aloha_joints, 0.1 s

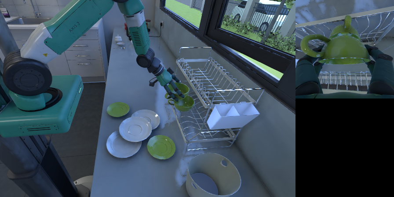R joints -27 49 113 -127 32 69, 633 169 183, 69 -13 -71, 17 98 -1, 94, tips 19 -56 148, 18 53 147, -18 58 147, -18 -60 147. Torso joints 897. Camera 364 -480 648, 13 78 -61, 99 -14 4
[-0.467, 0.849, 1.976, -2.208, 0.557, 1.200, 0.74, 0.019, -0.056, 0.148, 0.018, 0.053, 0.147, -0.018, 0.058, 0.147, -0.018, -0.060, 0.147, 0.897]

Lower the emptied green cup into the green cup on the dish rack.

[-0.460, 0.857, 1.960, -2.207, 0.550, 1.190, 0.62, 0.019, -0.045, 0.149, 0.018, 0.027, 0.146, -0.018, 0.029, 0.147, -0.018, -0.028, 0.148, 0.897]
